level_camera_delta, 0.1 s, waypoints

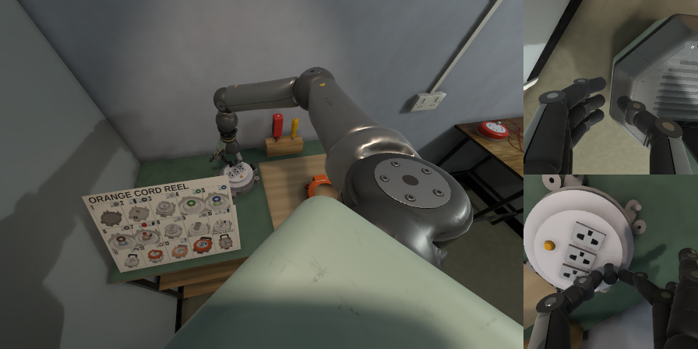R -141 640 574, -8 100 5, -94 -10 33, 17, tips 0 -19 145, 23 85 143, 0 16 146, -23 78 145. L -246 1101 -232, 0 100 1, 69 -1 72, 13, tips 0 17 145, 23 -15 147, 0 -15 147, -23 -15 147. Base. Head -46 52. Camera 1537, 0 79 62, 100 0 0

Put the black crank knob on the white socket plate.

R500500500500500500507t500496500i500502499m500504500r500502499 L500500500499501500501t500500500i500499500m500499500r500499500 B500500500 E503500
